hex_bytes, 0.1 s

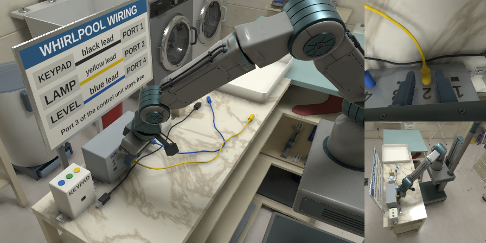R -138 612 651, -33 92 22, -51 1 -86, 31. Base. Camera 665, 0 60 80, 100 0 0

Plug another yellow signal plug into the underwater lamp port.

83179175F83D7FA889B72800800800
